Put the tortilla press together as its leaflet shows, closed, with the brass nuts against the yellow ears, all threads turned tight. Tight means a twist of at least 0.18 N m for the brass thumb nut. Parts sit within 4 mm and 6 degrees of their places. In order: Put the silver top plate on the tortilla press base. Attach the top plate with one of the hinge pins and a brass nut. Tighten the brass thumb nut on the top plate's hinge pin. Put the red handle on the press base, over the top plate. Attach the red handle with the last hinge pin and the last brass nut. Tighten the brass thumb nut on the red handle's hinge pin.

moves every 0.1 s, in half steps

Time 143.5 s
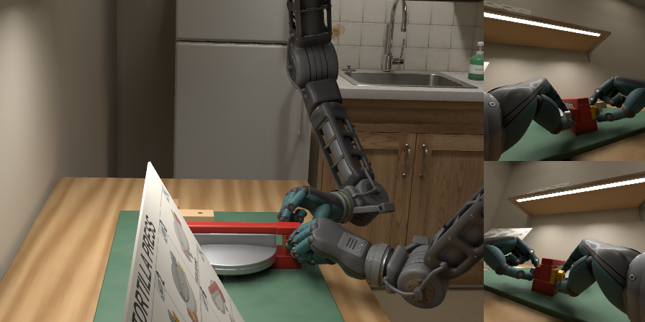C515 R525614554450550429435424492011t515528624i515562625m507545563r490543555e541551654 L527613535439549562566575507007t516469624i516440625m507455562r490457555e602534469

L501500504498500514500
hold
hold
Rt502513497i502487496 Lt502484495i502516494
Rt501504499i501496499 Lt501494499i501505499
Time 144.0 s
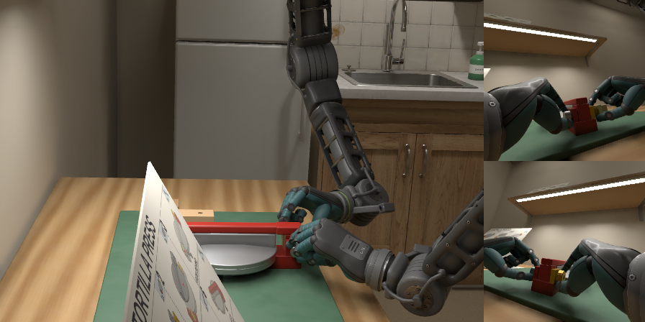C515 R525614554450550429435424492011t515527624i515562625m507545563r490543555e541551654 L527613536436545562561579506007t515470624i516440625m507455562r490457555e601536471

Rt500499500i500501500 Lt500501500i500499500
Rt500497500i500503500 Lt501503500i500497500
Rt500495500i500505500 Lt501505500i500495500
Rt501495500i500507500m500499505r500498504 Lt501505500i500493500m500501505r500502504
Rt501498500i500505500m500498507r500497506 Lt500504500m500501504r500503506
